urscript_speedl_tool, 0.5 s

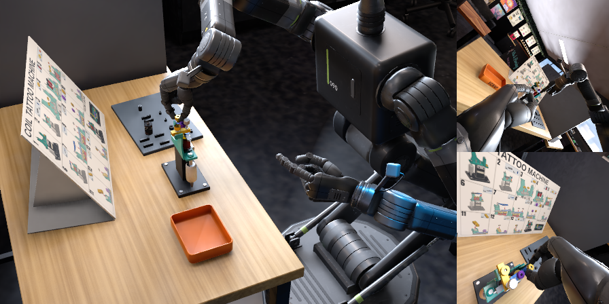R -114 780 1122, 0 100 0, -85 0 53, 1, tips 14 36 124, 16 60 125, 6 44 64, -10 42 57, -22 42 52. L 167 802 1007, -42 -14 90, 90 1 43, 0, tips 33 -78 95, 29 -110 121, 6 -40 64, -10 -38 59, -22 -38 54. Base. Camera 1798, 0 62 78, 100 0 0

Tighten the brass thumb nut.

speedl(in_tool([-0.002, 0.002, -0.001, 0.02, -0.01, -1.68]), a=5) # right
rq_move(246) # right
set_thumb([0.000, -0.006, 0.000]) # right
set_index([0.000, 0.006, 0.001]) # right
set_middle([0.000, 0.000, 0.000]) # right
set_ring([0.000, 0.000, 0.000]) # right
set_little([-0.001, -0.002, 0.002]) # right
speedl(in_tool([0.001, 0.001, 0.001, 0.00, 0.00, 0.00]), a=5) # left
rq_move(255) # left
set_thumb([0.000, 0.000, 0.000]) # left
set_index([0.000, 0.000, 0.000]) # left
set_middle([0.000, 0.000, 0.000]) # left
set_ring([0.000, 0.000, 0.000]) # left
set_little([0.000, 0.000, 0.000]) # left
set_base([0.000, 0.000, 0.000])
